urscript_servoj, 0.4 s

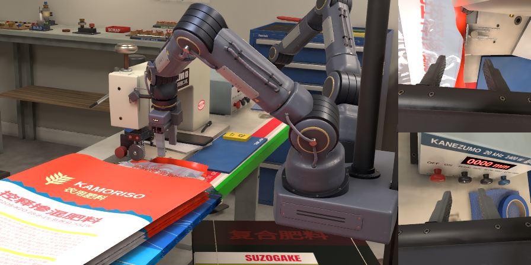R joints 55 31 8 84 -10 9 -57, 490 -666 89, 57 -38 -73, 1 -89 47, 42. L joints 11 44 36 96 -42 54 43, 491 75 75, 3 -20 -98, -1 -98 20, 60. Torso joints 429. Base. Camera -225 1556 586, 37 -89 -28, -92 -39 2
servoj([0.9513, 0.5424, 0.1431, 1.4582, -0.1730, 0.1623, -0.9949]) # right
rq_move(158) # right
servoj([0.1986, 0.7763, 0.6277, 1.6755, -0.7318, 0.9464, 0.7558]) # left
rq_move(115) # left
set_torso([0.429])
set_base([0.000, 0.000, 0.0000])

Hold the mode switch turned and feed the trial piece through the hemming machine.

servoj([0.9520, 0.6498, 0.1491, 1.3559, -0.1793, 0.1521, -1.0011]) # right
servoj([0.2069, 0.8166, 0.5971, 1.6869, -0.7581, 0.8895, 0.7557]) # left
rq_move(150) # left
